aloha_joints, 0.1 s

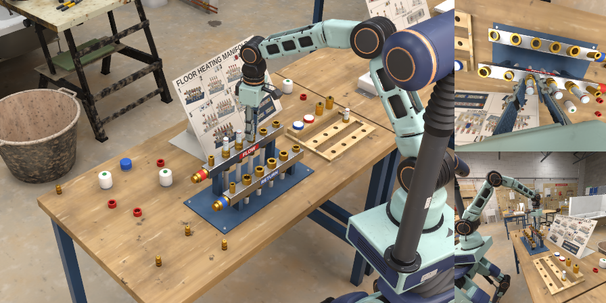R joints -9 33 21 86 -12 63 170, 527 223 174, 0 1 -100, -67 74 1, 25. Torso joints 323. Base. Camera -743 958 1253, 70 -36 -62, -46 -89 0
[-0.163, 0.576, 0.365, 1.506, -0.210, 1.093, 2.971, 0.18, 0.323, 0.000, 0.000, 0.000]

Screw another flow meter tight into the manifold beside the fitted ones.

[-0.167, 0.573, 0.359, 1.508, -0.208, 1.091, 2.987, 0.00, 0.323, 0.000, 0.000, 0.000]
